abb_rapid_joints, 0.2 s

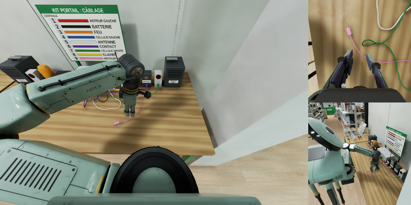R joints -85 108 75 135 -106 -96 -142, 539 120 76, 0 18 -98, 100 1 0, 38. Torso joints 581. Base. Head 0 50. Camera 233 0 506, 64 0 -77, 0 -100 0
MoveAbsJ [-85.4,107.8,75.1,134.6,-106.4,-95.7,-141.5], vmax, fine, tool0;
g_MoveTo 37.9;
Set_torso [581.2];
Set_base [0.0,0.0,0.0];
Set_head [0.1,50.3];

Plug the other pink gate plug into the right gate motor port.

MoveAbsJ [-91.6,108.3,76.3,134.9,-105.9,-95.9,-144.2], vmax, fine, tool0;
Set_torso [579.4];
